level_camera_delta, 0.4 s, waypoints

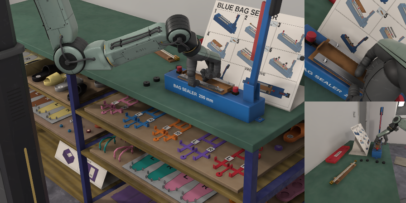R 128 732 1519, 0 100 0, 73 0 68, 9, tips 22 36 128, 23 76 131, 8 52 89, -14 49 79. Base. Camera 795, -2 46 89, 100 5 0

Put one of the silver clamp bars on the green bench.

R500503500500500500493t500503500i501493499m500500500r500500500 B500500500
